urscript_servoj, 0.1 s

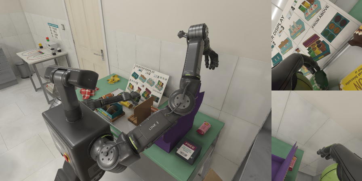R joints 121 23 -66 43 -116 102 -155, 601 -260 1381, 0 0 -100, 98 -19 0, 96, tips 15 -12 123, 21 106 124, 4 106 125, -13 107 122, -28 104 102. L joints 45 29 -44 66 2 -46 39, 698 303 860, 34 27 -90, -93 0 -35, 49, tips 15 -15 124, 24 -79 125, 6 -78 125, -10 -40 62, -21 -39 56. Torso joints 452. Base. Camera -154 -540 1732, 60 60 -54, 69 -72 -2
servoj([2.1125, 0.3959, -1.1582, 0.7538, -2.0223, 1.7863, -2.7017]) # right
rq_move(0) # right
set_thumb([0.015, -0.012, 0.123]) # right
set_index([0.021, 0.106, 0.124]) # right
set_middle([0.004, 0.106, 0.125]) # right
set_ring([-0.013, 0.107, 0.122]) # right
set_little([-0.028, 0.104, 0.102]) # right
servoj([0.7840, 0.5011, -0.7735, 1.1591, 0.0344, -0.7956, 0.6784]) # left
rq_move(124) # left
set_thumb([0.015, -0.015, 0.124]) # left
set_index([0.024, -0.079, 0.125]) # left
set_middle([0.006, -0.078, 0.125]) # left
set_ring([-0.010, -0.040, 0.062]) # left
set_little([-0.021, -0.039, 0.056]) # left
set_torso([0.452])
set_base([0.000, 0.000, 0.0000])

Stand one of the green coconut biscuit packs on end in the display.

servoj([2.1127, 0.3972, -1.1580, 0.7565, -2.0220, 1.7873, -2.7006]) # right
servoj([0.7875, 0.5280, -0.7578, 1.2312, 0.0544, -0.8502, 0.6687]) # left
rq_move(165) # left
set_thumb([0.017, -0.043, 0.118]) # left
set_index([0.023, -0.063, 0.122]) # left
set_middle([0.005, -0.063, 0.121]) # left
set_ring([-0.010, -0.040, 0.059]) # left
set_little([-0.020, -0.039, 0.055]) # left
set_base([0.000, 0.000, -0.0001])
